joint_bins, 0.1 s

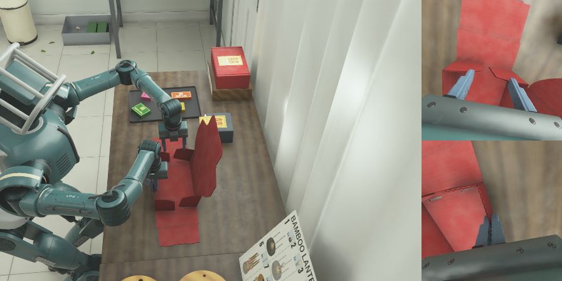R joints 103 22 -104 100 -80 79 -15, 427 -45 60, 0 0 -100, -100 -3 0, 3. L joints 96 32 -91 89 -86 91 -29, 505 135 91, 2 1 -100, 100 7 2, 67. Torso joints 244. Base. Camera 536 -1081 1341, 7 71 -71, 100 -6 3

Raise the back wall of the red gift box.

128 128 128 128 128 128 128 0 127 131 128 136 127 127 133 156 128 128 128 128
